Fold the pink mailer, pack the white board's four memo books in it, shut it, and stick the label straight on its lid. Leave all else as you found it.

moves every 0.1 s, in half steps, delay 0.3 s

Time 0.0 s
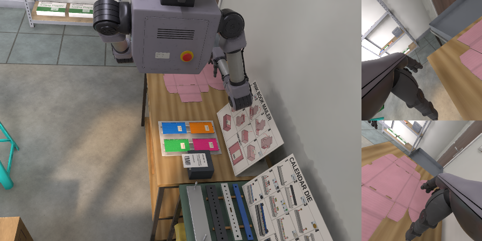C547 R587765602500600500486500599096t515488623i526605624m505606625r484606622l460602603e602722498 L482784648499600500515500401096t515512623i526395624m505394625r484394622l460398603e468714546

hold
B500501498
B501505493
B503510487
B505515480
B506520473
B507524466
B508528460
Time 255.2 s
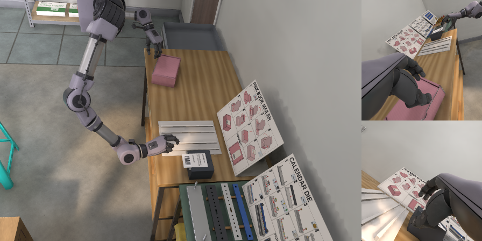C547 R533784467578557527554418518047t515515625i523577625m505577625r489541566l473537560e433724473 L499764618503598478429517568042t515481624i523425626m505425625r489460566l473462560e406730667

R508508481501512492500t500504500
Rt500507499i500497500m500497499r500500499l500500499
R500500500t501514497i499493499m500493498r500500497l500500498
Rt500501500i500499500m500499500r500499500l500501500
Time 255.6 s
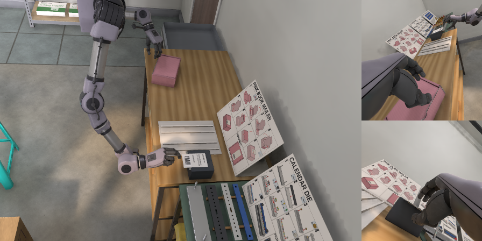C547 R537787454589544513544410506036t515520625i523571625m505571625r489541566l473537560e444731480 L499764619503598478429517568042t515481624i523425626m505425625r489460566l473462560e406730667

Rt499496501i500502500m500502501l500500501
Rl500500501
R498498501
hold
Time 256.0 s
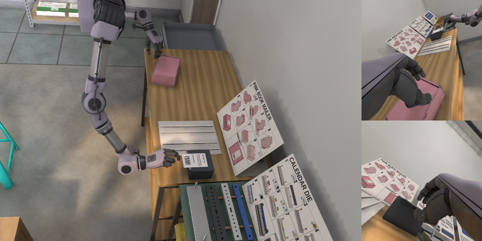C547 R538787454589544512544410506024t516528624i522567625m505567625r489540565l473538559e444731480 L499764618503598478429517568042t515481624i523425626m505425625r489460566l473462560e406730667

R500500500
hold
hold
R514502502t500502500i500499500m500499500
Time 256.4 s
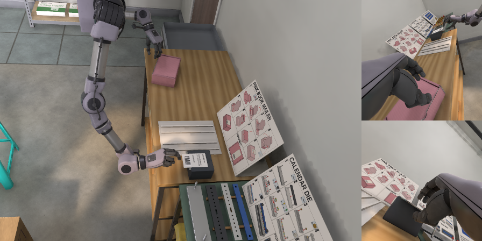C547 R537787454589544512544410506031t515524625i523570625m505570625r489540566l473537559e443731479 L499764618503598478429517568042t515481624i523425626m505425625r489460566l473462560e406730667

R525502503t500505499m500498499r500501500
R532502506t500502500m500499500
R531502504t500503500i500497500m500496500
R530504503i500499500m500499500
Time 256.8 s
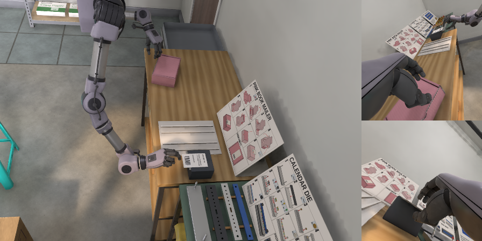C547 R539787455589544512544410506030t515525625i522569625m505569625r489540566l473537559e446731480 L499764618503598478429517568042t515481624i523425626m505425625r489460566l473462560e406730667

R528502504t501507498i500497499m500497499r500500498l500500498
R520502503t500501500i500498500m500499500r500499500l500500501
Rt500501500i500499500l500500501
Rt500504499i500499500m500498499r500500499l500500499
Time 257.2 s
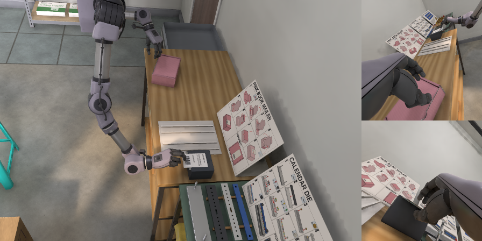C547 R545788455589544512544410506024t515528624i522567625m505566625r489540566l473537559e451733482 L499764618503598478429517568042t515481624i523425626m505425625r489460566l473462560e406730667

Rt500500501i500499500m500498500r500500501l500501500
Rt500502501i500497501m500496501l500500501
Rt500502501m500497501r500500501l500500501
Rt500505500i500496500m500495500
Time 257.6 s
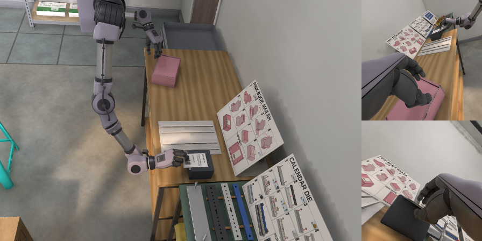C547 R548788456589544512544410506017t515533623i522565625m505564624r489540565l473538559e453733482 L499764618503598478429517568042t515481624i523425626m505425625r489460566l473462560e406730667

Rt500505500i499494500m500495500
Rt500505500i499494500m500495500
Rt500505500i499494500m500495500
Rt500505500i499493500m500495500
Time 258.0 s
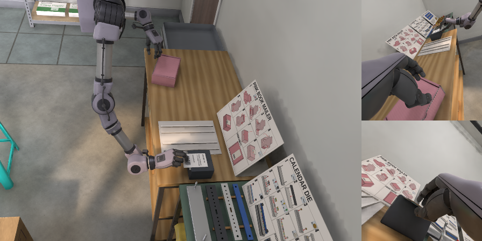C547 R548788456589544512544410506012t515534625i522562626m505560625r489540566l473538560e453733482 L499764618503598478429517568042t515481624i523425626m505425625r489460566l473462560e406730667

Rm500499500
Rt500505498i500497498m500498498r500500499l500500499
Rt501510496i500496497m500496497r500500497l500500497
Rt501512495i500494497m500494497
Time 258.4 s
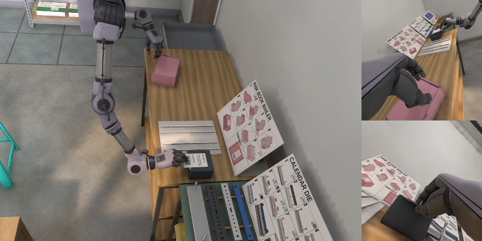C547 R547788456589544512544410506001t515539625i521555627m505555626r489540566l473538560e453733482 L499764618503598478429517568042t515481624i523425626m505425625r489460566l473462560e406730667

Rr500500497l500500497
R498500501t501509497r500500497
R500492500i499493497r500500497l500500498
R500482500r500500497l500500498
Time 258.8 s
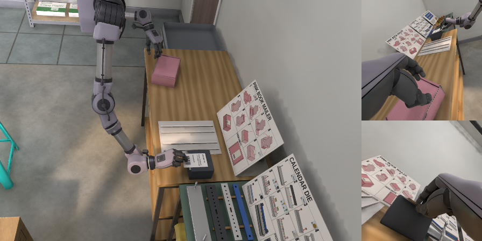C547 R548788456589544512543410506000t515542624i521555626m505555625r489540563l473538557e453733482 L499764618503598478429517568042t515481624i523425626m505425625r489460566l473462560e406730667

R499474498
R497466500r500501497l500501498
R494458499
R494450499
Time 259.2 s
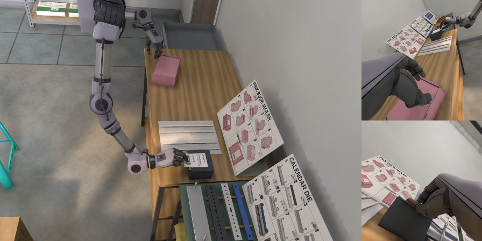C547 R548785456589544512544410506000t515542624i521553625m505554625r489540559l473538554e448731480 L499764619503597478429517568042t515481624i523425626m505425625r489460566l473462560e406730667

R497442500i500495498r500501499l500501498
R496438498
R493440498
R492442499r500502499l500501499
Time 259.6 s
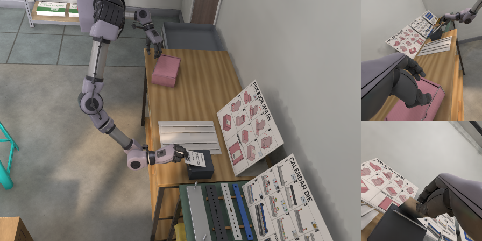C547 R547777456589544512544410506000t515542624i521553625m505553625r488541557l473539553e441726474 L499764618503597478429517568042t515481624i523425626m505425625r489460566l473462560e406730667

R490442500
R489448499
R493468500
hold
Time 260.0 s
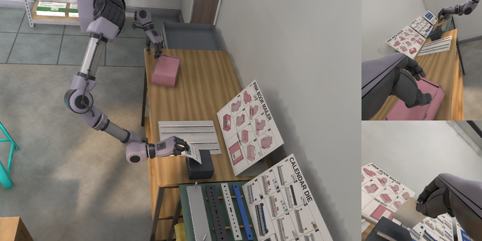C547 R545762455589544512544410506000t515542624i521553625m505553625r488543556l472540551e433709459 L499764618503597478429518568042t515481624i523425626m505425625r489460566l473462560e406730667

hold
R500500500
B500501499
B499504496
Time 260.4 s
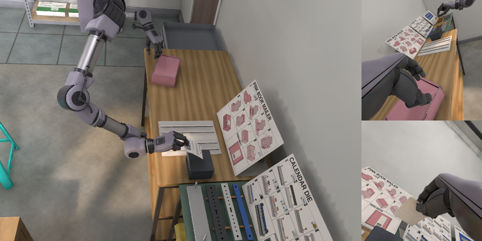C547 R544757455589544512544410506000t515542624i521553625m505553625r488543555l472540550e433703454 L499764619503598478429517568042t515481624i523425626m505425625r489460566l473462560e406730667

B498509490
B496516482
B494523475
B493529467
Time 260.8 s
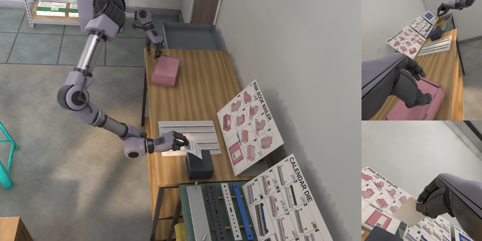C547 R543757455589544512544410506000t515542624i521553625m505553625r488543556l472540550e430703456 L499764619503597478430518569042t515481624i523425626m505425625r489460566l473462560e407730669

B492535460
B491540454
B489546449
B489551443
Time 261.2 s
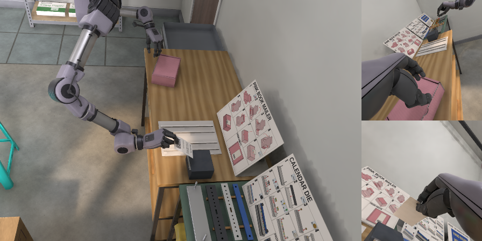C547 R531757457590544505544410503000t515542624i521553625m505553625r488543555l472540550e420703464 L498764623501598478434517573042t515481624i523425626m505425625r489460566l473462560e409730678

B488555438
R501500502 B488559433
B487562431
B487565426
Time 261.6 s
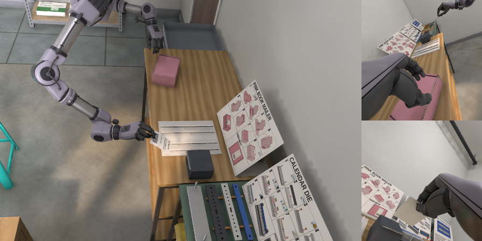C547 R504757463589544492544410496000t515542624i521553625m505553625r488543555l472540550e396703487 L498765632498598478446517583042t515481624i523425626m505425625r489460566l473462560e419730700

B487568423
B487569423
B486572420
B486571420
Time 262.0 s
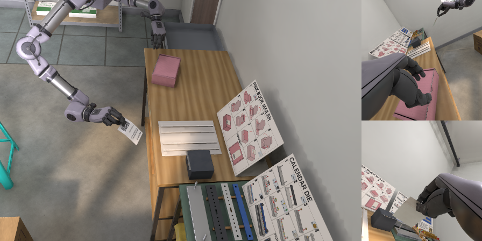C547 R465757481585544471542410485000t515542624i521553625m505553625r488543555l472540550e364703536 L500764646492598479468517593042t515481624i523425626m505425625r489460566l473462560e443730735

B486569422
B486568423
B487568423
B487566426
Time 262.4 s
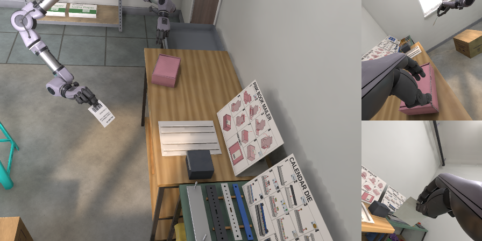C547 R432757508575544451537410476000t515542624i521553625m505553625r488543555l472540550e347703585 L506765660488598482491517598042t515481624i523425626m505425625r489460566l473462560e472730759

B487562430
B488560432
B488556437
B489553441
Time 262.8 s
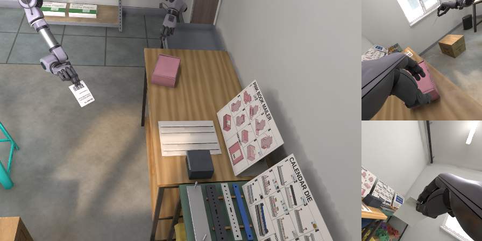C547 R408757539562544435530410468000t515542624i521554625m505553625r488543555l472540550e342703635 L514764671484598485514517597042t515481624i523425626m505425625r489460566l473462560e503730775

B490547447
B491542452
B491535459
B492530466
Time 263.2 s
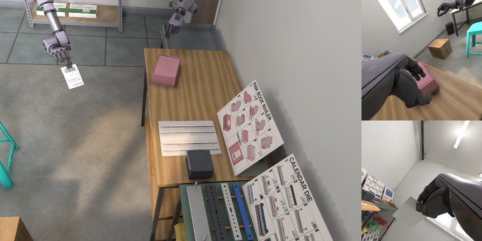C547 R393757569548544424524410463000t515542624i521554625m505553625r488543555l472540550e347703673 L523764678481598488532517593042t515481624i523425626m505425625r489460566l473462560e531730782

B494525472
B496517480
B497511488
B499505495
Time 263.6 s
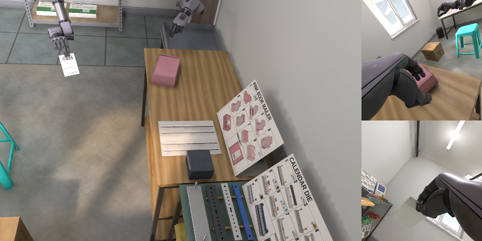C547 R387757587540544420520410460000t515542624i521554625m505553625r488543555l472540550e351703692 L528764681480598490542517589042t515481624i523425626m505425625r489460566l473462560e545730784

hold
hold
hold
hold
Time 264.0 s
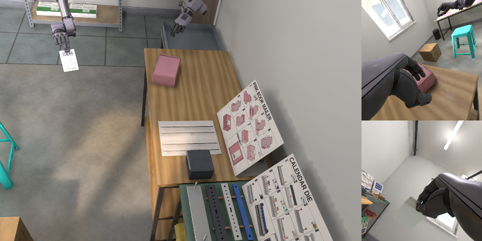C547 R386757594536544418518410460000t515542624i521554625m505553625r488543555l472540550e354703701 L531764682480598491546517587042t515481624i523425626m505425625r489460566l473462560e551730785

hold
hold
R549502511500488500500 L504500482503498508500t500499500i500502499m500501500
R598504523500478500500 L509500463504496515500t500497500i500503499
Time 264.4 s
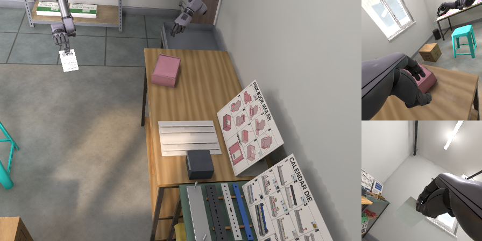C547 R386757594536544418518410460000t515542624i521554625m505553625r488543555l472540550e354703701 L531764682480598491546517587042t515481624i523425626m505425625r489460566l473462560e551730785

R616504527500474500500 L514498452503496518500t500487498i499507499m500506499r500500498l500500498
R615502528500472500500 L512500453503498518500t500498500i500502500m500502500r500500499l500501500
R616502527500472500500 L511502451504500515500t500498501i500503501m500504501r500500501
R616502527502472499500 L512502450504500515500t500498500i500501500m500502500r500500501l500500501
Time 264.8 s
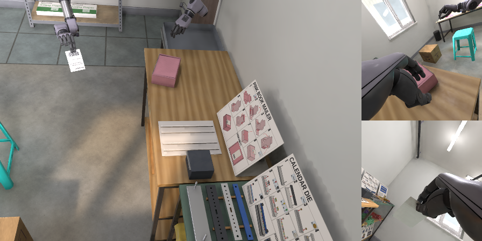C547 R400757597544544422522410462000t515542624i521554625m505553625r488543555l472540550e360710705 L532764677473596493543519588038t515479624i523427625m505426625r489460566l473462560e551734777

R616502527502472499500 L512500450504500515500t500501500i500500501m500501500
R615502525500472500500 L511500449503500513500t500499500i500502500m500503500
R618504526500470500500 L513500447501502514500t500498500m500501500
R615502525502470499500 L513500447501502512500t501488497i500506498m500505498r500500497l500500498
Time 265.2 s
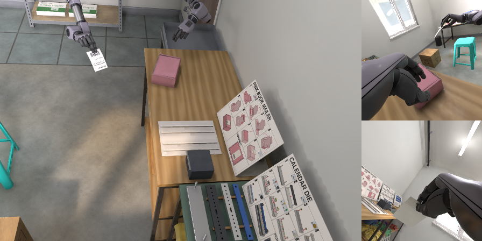C547 R423758603557544431528410466000t515542624i521554625m505553625r488544555l472540550e369720710 L533765668462593495541521589029t515475624i522431625m505430625r489460566l473463560e550738767

R616502527502472499500 L512502446501504512500t500499500i500503500m500502500r500499500l500500499
R619502527500472500500 L509504443501506512500t499500501i500503501m500504501r500500501l500500501
R618504526500470500500 L511504439500506510500t500498500i500501500m500502500r500500501l500500501
R618504526502470499500 L511506436500508510500t500502501i500501500m500501500
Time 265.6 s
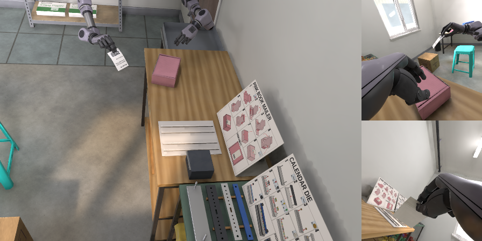C547 R451759610571544445535410473000t515542624i521554625m505553625r488544555l472540550e390734712 L536765655452588497539524589019t516468623i522435624m505434624r489460565l473462559e551741749

R615502525502470499500 L510506434500510510500t500500501i500501500m500501500
R618502526500470500500 L512508433500510507500t500497499i500503499m500502499l500500499
R617502524500472500500 L511510429500512507500t500499500i500501500m500501500l500499500
R617502524502472499500 L510510427500514507500t500498500i500501500l500500501
